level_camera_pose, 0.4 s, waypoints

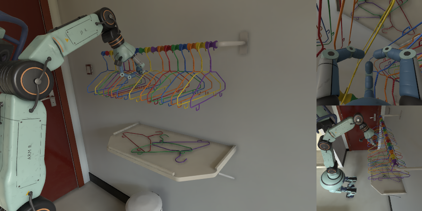R -94 89 852, 41 84 36, -72 5 69, 22, tips 0 -19 133, 16 9 133, -17 9 132. Base. Camera 490, -2 27 96, 100 7 0
R477522463541584536428505569022t500500500i500500500m500500500 B500500500

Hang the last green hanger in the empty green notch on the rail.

R468516458548581534451493587022m499500500
